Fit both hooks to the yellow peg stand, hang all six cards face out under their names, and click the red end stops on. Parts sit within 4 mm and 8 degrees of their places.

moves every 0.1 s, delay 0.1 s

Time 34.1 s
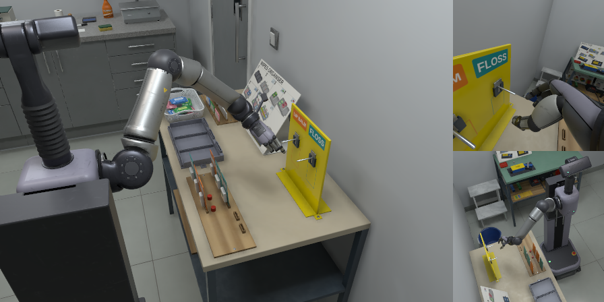C534 R542668500559578518530500405027t512513605i513567605m505537563r492534555e458590482

Rt501481498i505518498m499543536
Rt501486498i505512498m500544522
Ri503507498m502532506
Rt500497499m501516500
hold
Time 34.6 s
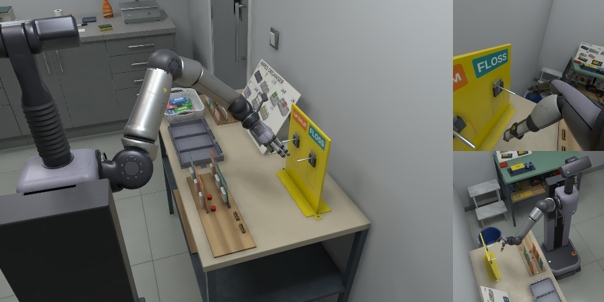C534 R543668500559578518530500405081t513491604i519588605m504583606r492534555e458590482

hold
hold
hold
R486504496501500496500
R472509493503500492500t500509501i500494501m500496500
R454514490504500487500t500517501i500486501m500488500
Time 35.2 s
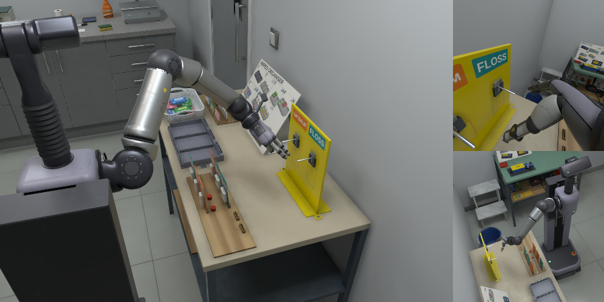C534 R542669500560578519530500405081t513490603i520589604m505590605r492534555e457590482

R444517489505500485500t500516501i500486501m500488500
R438518487505501485500t500513500i500489500m500488500e427522521
R436518487504501487500t500512500i500489500m500488500
R436518486504501488500t500507500i500489500m500488500
R436517486503500489500t500502500i500501500m500495500e445516496
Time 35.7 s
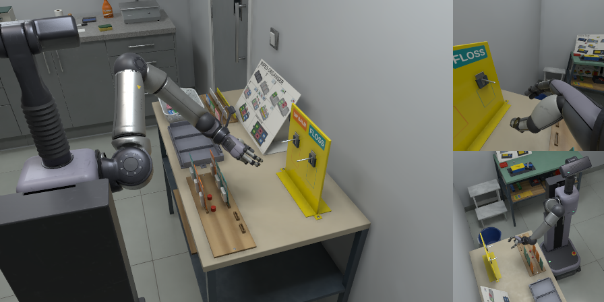C534 R519675496574563523530500405048t513511604i519570606m505573605r492534555e430597490

R436517486503500489500t500506500i500500499r500500499e459509491
R436516487503500489500t500502500i500497500m500497500r500499500e472502489
R437516487503500489500i500497500m500498500r500499500e482500491
R437516488504500489500t500505499i500495500m500495499r500500499e489501495
R437518489504500489500t499500500i500499500m500499500r500501500e495506501
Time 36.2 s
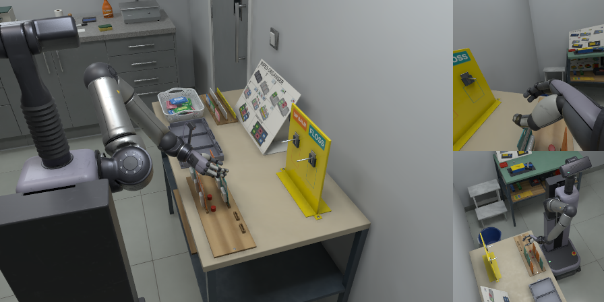C534 R495682491583549526530500405036t513517604i519565605m505566605r492534555e411601487

R438521490504500488500t500504500i500497500m500498500r500501500e498514509
R445531492505501485500t500497501i501500500r500500501e500534521
R456543494506501483500t500498500e501556530
R475555498506500482500e507576534
R493559501506500482500e508584528
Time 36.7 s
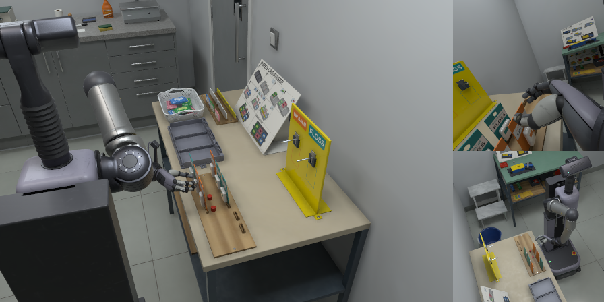C534 R468693486592528529530500405033t513517605i520563605m505563605r492534555e409612492

R509550503505500487500e507571517
R516535503503500492500
R513519502
hold
hold
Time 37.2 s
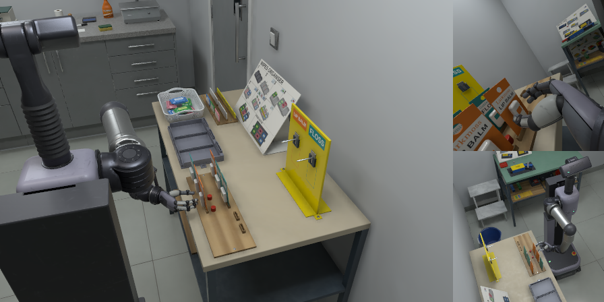C534 R470712487595509529530500404034t513516604i520563605m505563605r492534556e412638500

hold
hold
R504500501
R509500502
R512501503500501500500
R512501503t500504500i499495500m500496500
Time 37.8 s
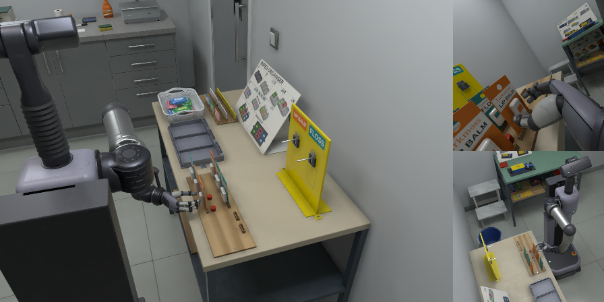C534 R472713487595509529530500404034t513516604i520563605m505563605r492534556e413639501

R509501502t500505500
R505500501i500495500m500495500
Rt500504500i500495500m500495500
Rt500503500i500495500m500496500
Rt500504500i500494500m500495500
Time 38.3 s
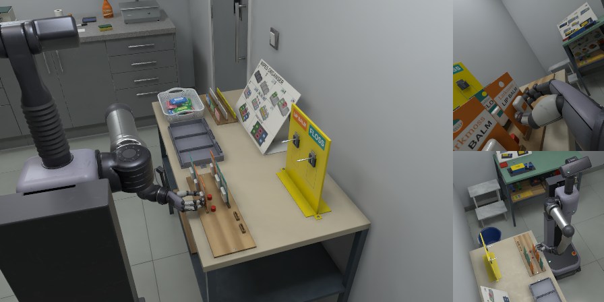C534 R475713488595509529529500404023t513521604i520557606m505557605r492534556e415640501

Rt500503499i500498499m500499499
Rt501509498i499496499m500497499r500500498
R500498500t501514496i499494498m500495498
R500491500500500501500m500494498r500500497
R501480499499499503500t501514496i499492497m500493497
